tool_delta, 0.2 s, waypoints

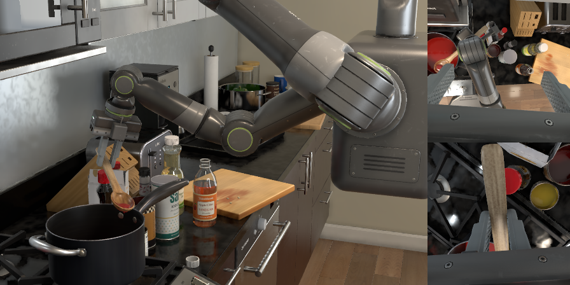R -257 459 1505, -28 96 8, 90 23 38, 20. L -140 37 1504, -30 91 27, 41 -14 90, 110. Camera 706, 0 26 96, 100 -1 0

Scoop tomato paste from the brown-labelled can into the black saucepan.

R495486506510501492480 L500500500
